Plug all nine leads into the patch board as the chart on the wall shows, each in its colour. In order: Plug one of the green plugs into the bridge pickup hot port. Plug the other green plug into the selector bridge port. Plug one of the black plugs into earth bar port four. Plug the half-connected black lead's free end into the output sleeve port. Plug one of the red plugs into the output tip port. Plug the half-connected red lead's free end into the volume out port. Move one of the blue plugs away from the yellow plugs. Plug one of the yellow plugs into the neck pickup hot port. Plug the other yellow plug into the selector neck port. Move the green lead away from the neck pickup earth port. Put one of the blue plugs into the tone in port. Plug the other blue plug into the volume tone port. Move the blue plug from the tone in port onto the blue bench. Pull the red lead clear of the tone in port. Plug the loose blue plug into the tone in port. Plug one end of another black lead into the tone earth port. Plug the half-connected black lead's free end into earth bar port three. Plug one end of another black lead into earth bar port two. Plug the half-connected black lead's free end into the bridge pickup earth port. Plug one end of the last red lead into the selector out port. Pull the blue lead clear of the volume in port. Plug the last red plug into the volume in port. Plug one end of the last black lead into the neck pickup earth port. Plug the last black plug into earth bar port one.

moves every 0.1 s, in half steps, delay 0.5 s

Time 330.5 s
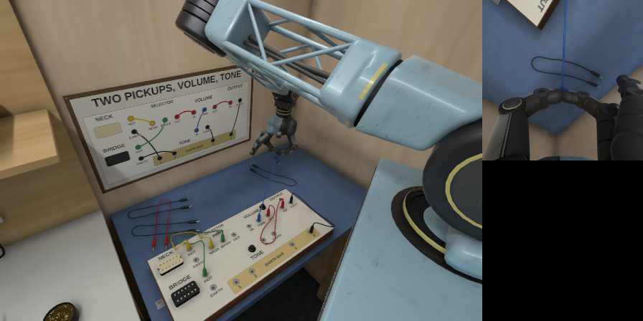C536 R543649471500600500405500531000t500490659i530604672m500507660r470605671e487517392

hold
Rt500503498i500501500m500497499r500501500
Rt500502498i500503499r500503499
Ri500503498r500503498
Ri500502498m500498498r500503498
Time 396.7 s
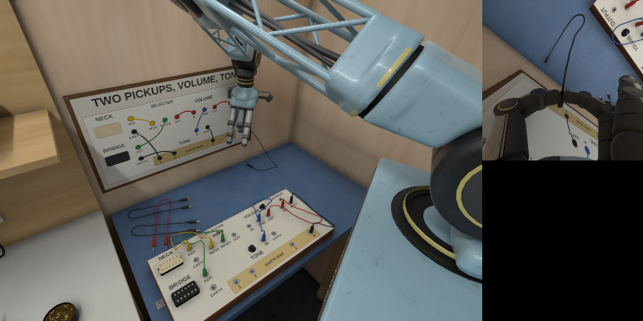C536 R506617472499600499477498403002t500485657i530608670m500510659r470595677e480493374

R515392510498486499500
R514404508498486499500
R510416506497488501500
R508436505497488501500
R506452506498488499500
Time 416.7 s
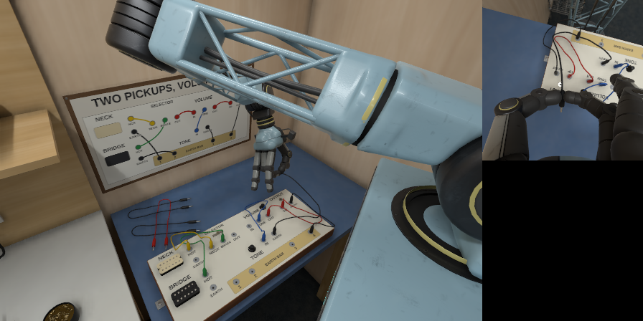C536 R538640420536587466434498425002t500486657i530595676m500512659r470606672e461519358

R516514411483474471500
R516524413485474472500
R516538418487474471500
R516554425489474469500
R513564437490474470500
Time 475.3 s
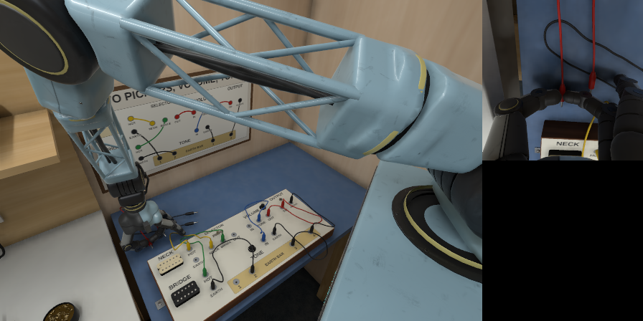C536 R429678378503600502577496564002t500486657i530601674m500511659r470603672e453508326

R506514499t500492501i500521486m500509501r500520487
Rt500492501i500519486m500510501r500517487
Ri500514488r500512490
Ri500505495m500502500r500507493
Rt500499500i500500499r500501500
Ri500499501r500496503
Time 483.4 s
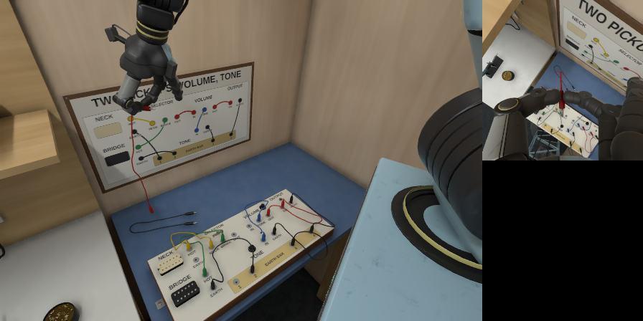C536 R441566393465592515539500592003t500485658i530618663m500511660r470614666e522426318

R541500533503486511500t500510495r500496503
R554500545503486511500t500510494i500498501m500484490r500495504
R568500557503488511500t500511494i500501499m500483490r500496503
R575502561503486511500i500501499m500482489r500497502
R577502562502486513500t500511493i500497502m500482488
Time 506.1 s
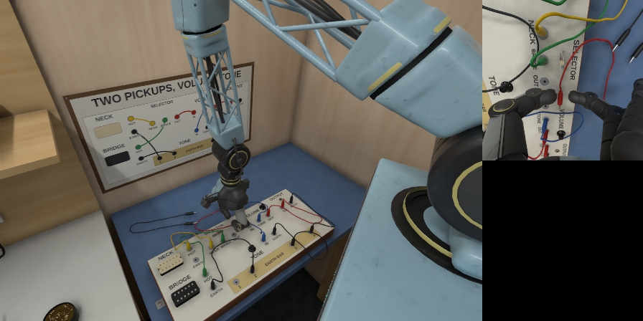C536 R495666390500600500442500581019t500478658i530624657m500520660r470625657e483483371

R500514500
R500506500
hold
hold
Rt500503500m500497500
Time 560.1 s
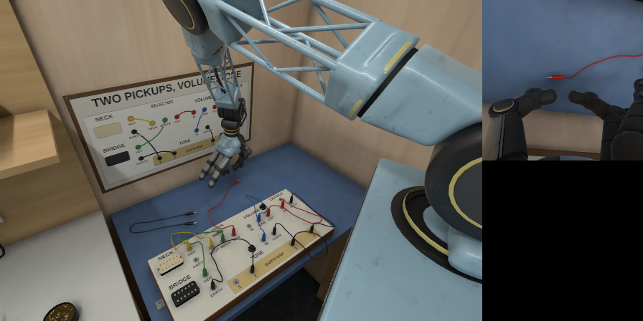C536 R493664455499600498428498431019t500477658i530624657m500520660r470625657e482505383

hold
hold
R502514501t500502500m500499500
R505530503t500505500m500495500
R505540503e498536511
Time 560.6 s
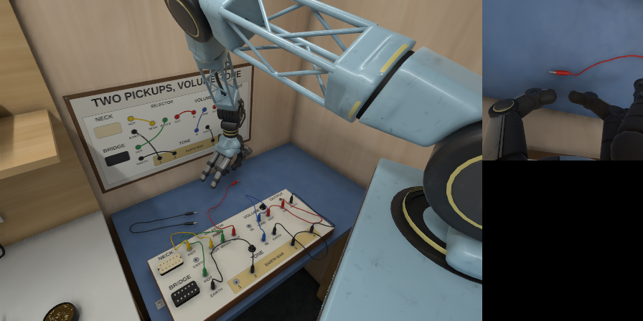C536 R492666458499600498433498426019t500477658i530624657m500520660r470625657e484508386

R501540503t500504500m500495500e497534508
R499538497t500503500m500496500
R500534500t500500499i500500501m500498499r500499501
R502526501t500506496i500498502m500489494r500495504
R500518500t500502500i500500501m500499500r500499500
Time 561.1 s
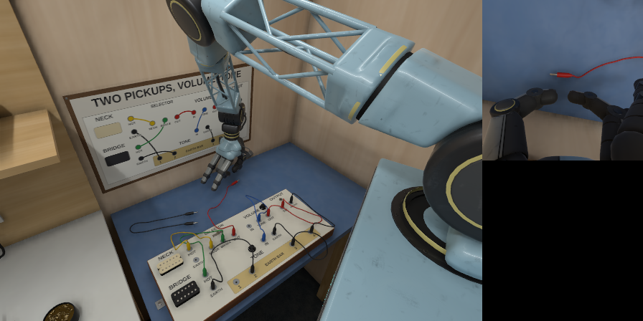C536 R493671459499600498433498426012t500481658i530624657m500517660r470625657e484512388

R500510500t500504499i500498502m500494498r500498501
R502506497t500499502i500504496m500504503r500503498
R518502483i500503497m500504502
R535500467t500499501
R543498461i500504497e511474505
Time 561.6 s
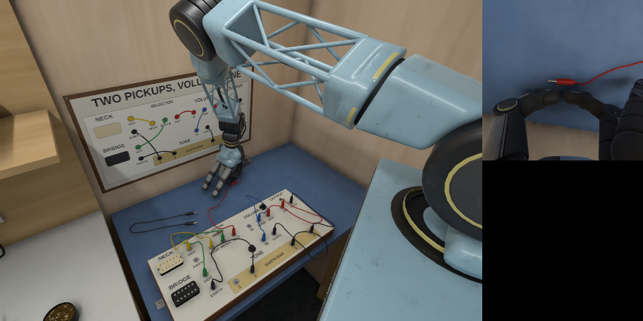C536 R493679459499600499433498426000t500485656i530622660m500508657r470622659e484519390

R541498464e511476505
R523492479i500502498e508482503
R506486494e502484497
R499488502e496496495
Re497502498
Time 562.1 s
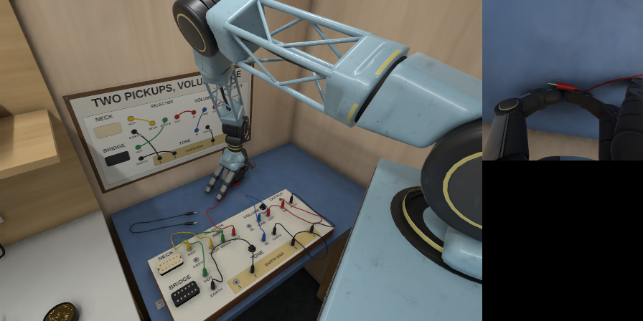C536 R499680454499600499433498426004t500485658i530623659m500513660r470625657e486515391

hold
R500500500
R500496500t500498500m500502500
R501482498t500494500m500506500
R501466498t500493500m500506500
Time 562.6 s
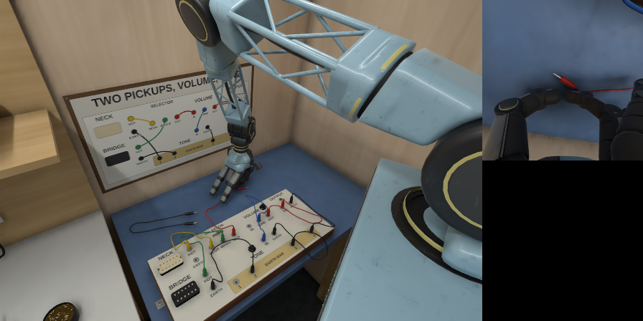C536 R501678451499600499433498426004t500485658i530625657m500513660r470625657e487512391

R506456494
R511456490
R514464490
R511472490
R507486493
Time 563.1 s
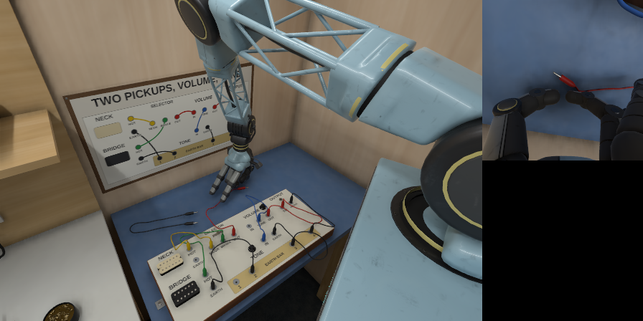C536 R502675451499600499433498426013t500481658i530625657m500517660r470625657e487509390

R502494497
hold
hold
R500500500500508500500
R500500500500516500500e487506490
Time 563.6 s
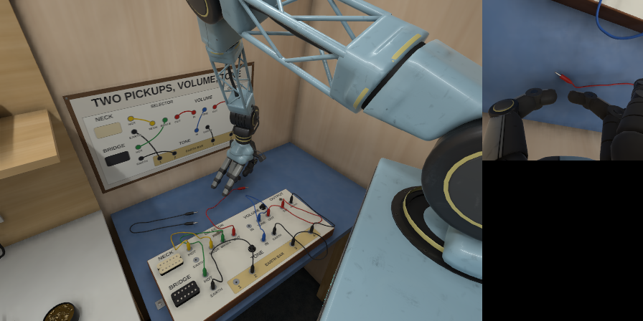C536 R504666449498600499433498426018t500478658i530625657m500519660r470625657e489500388

R501500498500526500500
R499500497500532500500
R497500498500538500500
R498500499501540498500
R498500499501540498500e481512486
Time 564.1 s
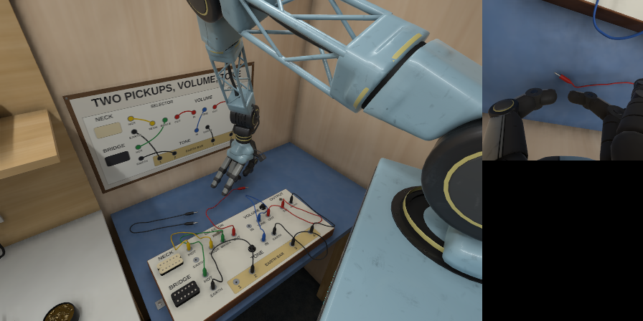C536 R504666449498600499429498430018t500478658i530625657m500519660r470625657e488501388

R497500498500538500500
R497500498500538500500
R498500499500538500500e484512488
R499500497500538500500
R498500496500540500500
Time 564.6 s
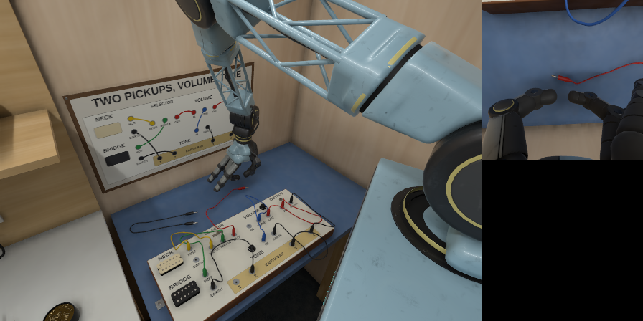C536 R504666448499600500410499457018t500478658i530625657m500519660r470625657e484503385

R498498499500540500500
R498500499500538500500e487510490
R497500498500538500500
R498500496500538500500
R499500497500540500500e485510486
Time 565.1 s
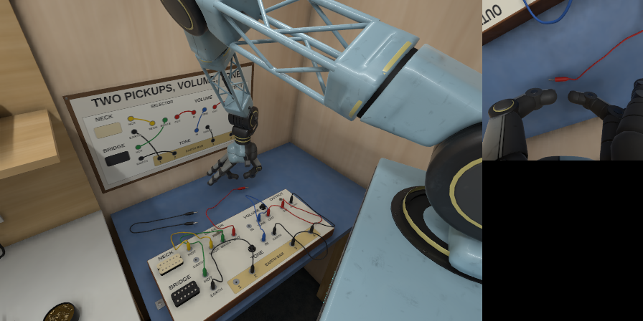C536 R503666448499600500401499488018t500478658i530625657m500519660r470625657e481505382

R499500497498540499500
R497500498498538499500
R498500499500538500500
R500500500500538500500
R498500499500540500500e489510488
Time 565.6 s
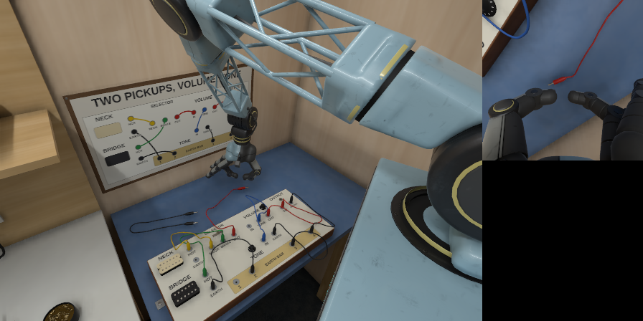C536 R503666447499600501404499527018t500478658i530625657m500519660r470625657e478507379

R497500498500540500500
R498500496500538500500
R499500497500538500500
R499500497500538500500e489512491
R497500498500540500500
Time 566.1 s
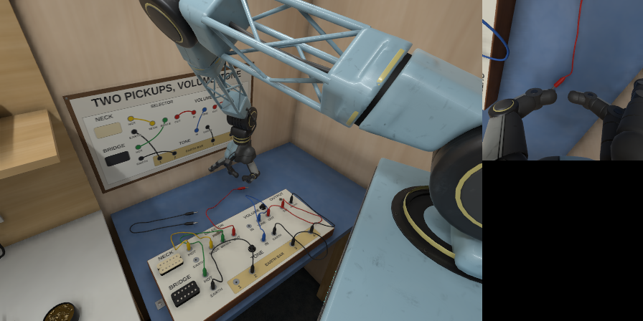C536 R502666447500600500420500559018t500478658i530625657m500519660r470625657e475510376

R497500498500540500500
R498502499500538500500
R498502499500536500500e493512493
R498502499500528500500
R498502499500520500500
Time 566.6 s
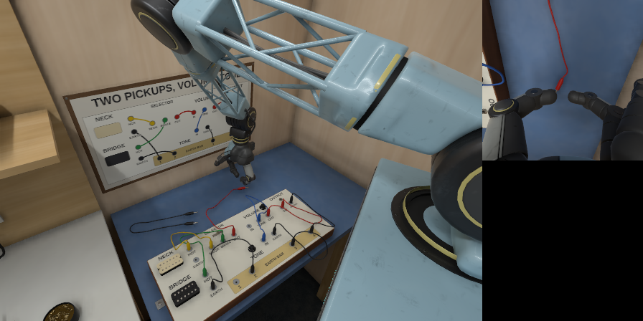C536 R501666446500600501446500584018t500478658i530625657m500519660r470625657e472512374

hold
hold
R500500500500500500500
hold
hold
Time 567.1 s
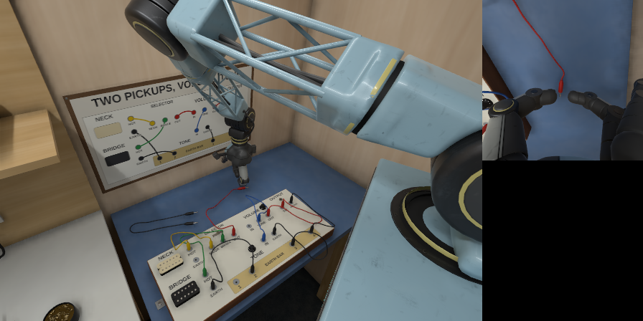C536 R501667446500600501471500596018t500478658i530625657m500519660r470625657e471514372

R503516499
R503532499
R503548499e500536512
R500550500e498544511
R501544498
R500530500
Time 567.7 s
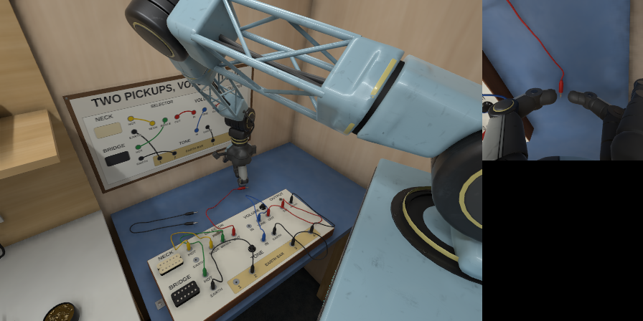C536 R501667446500600501473499596018t500478658i530625657m500519660r470625657e471514372

R501520498
R501514498
hold
R500506500m500501501
Rt500500501
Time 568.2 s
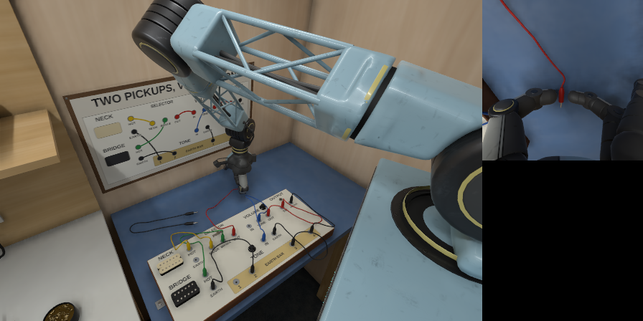C536 R501678446500600500473500596018t500478658i530625657m500519660r470625657e471523375

hold
Rt500501501m500499501
Rt500504501m500496501
hold
Rt500504501m500496501
Rt500503501m500496501
Rt500503501m500496501
Rt500503501m500496501
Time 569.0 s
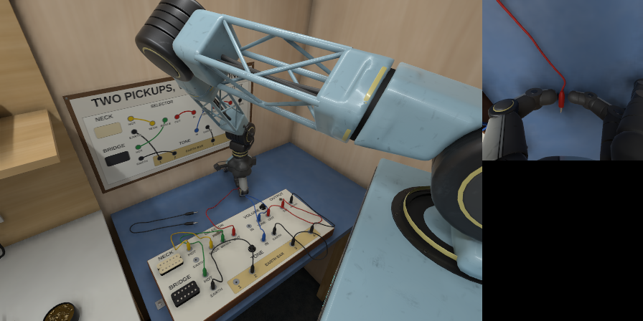C536 R502680446500600501473500596018t500478657i530625657m500519659r470625657e471524376

R500506500t500499500m500499500
Rt500505497i500496503m500490494r500498502
Rt500511493i500493506m500480487r500495505
Rt500516490i500493506m500474482r500491507
Rt500513493i500492506m500479487r500492507
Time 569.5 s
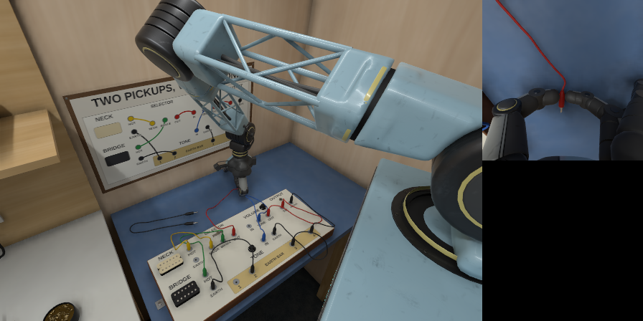C536 R502680446500600501473499596007t500483658i530625657m500514660r470625657e471524376

Rt500514493i500492506m500478487r500492506
R501506498t500515492i500492506m500477485r500492506
Rt500516491i500492506m500476484r500492506
hold
Rt500516491i500492506m500475483r500492506
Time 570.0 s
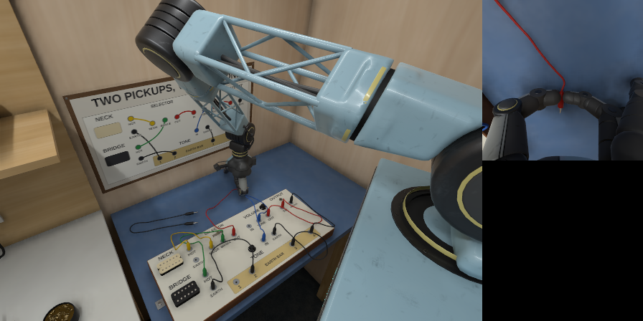C536 R501681446500600501473499596002t500485656i530620661m500510658r470620661e471524376

hold
hold
hold
Ri500492505m500474482r500492506
R499504497
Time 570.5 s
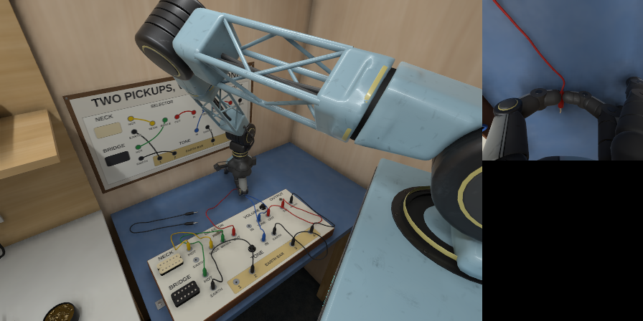C536 R501680446500600503473497596001t500486656i530616664m500510659r470616664e471523376

R499500497
R502490497t500516490i500492505
R502482497i500492505
R501472498494500499500i500492505
R500468500i500492505
R500476500i500492504e497488493
Re498498496
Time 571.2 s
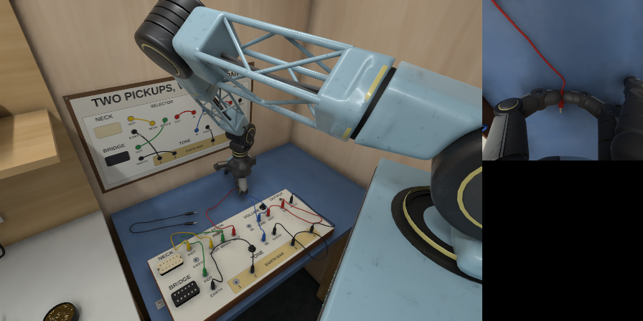C536 R501680446500600503473497596001t500486657i530612667m500510659r470613667e471522375

Ri500496502
Ri500496502
R500496500
R500488493500498504500
R502476485498494511500
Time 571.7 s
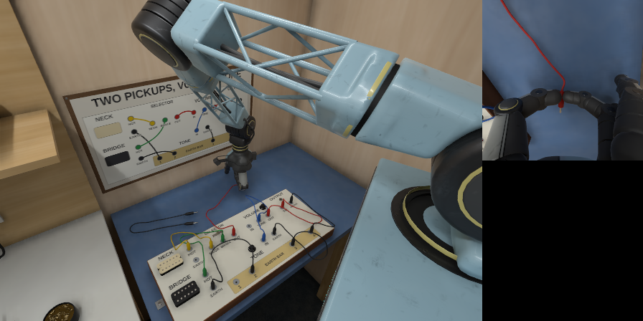C536 R502674446500600500473500596001t500486657i530599674m500510659r470608670e471519374

R505456473493488519500e533438523
R507440462490486527500e546422529
R507428450488484530500e555414529
R508426441487484532500e560414528
R508424439484482533500e560420525
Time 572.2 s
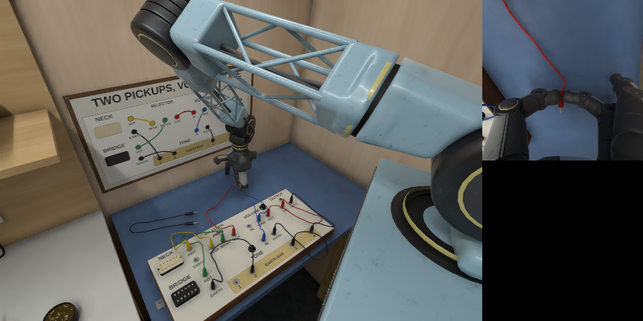C536 R501672445498600500472500596001t500486657i530595677m500510659r470608670e473515375

R509424437483482532500
R507428436483484532500
R507438436481484531500
R507454436478482531500e552480534
R507472436478482531500e546502540
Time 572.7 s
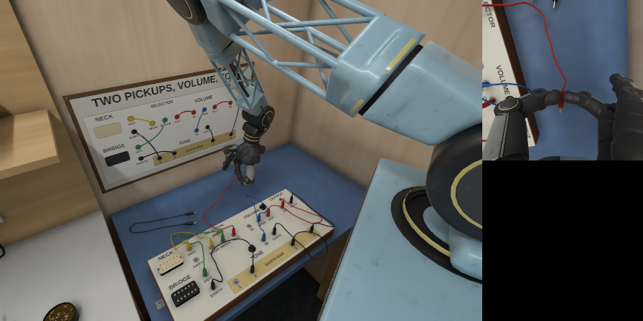C536 R502658435478597491461499592001t500486657i530594677m500510659r470608670e483498380

R506488438477482530500e541520547
R507498436477482530500e538536552
R507506436478482528500
R507514436476484527500
R506526438474484526500
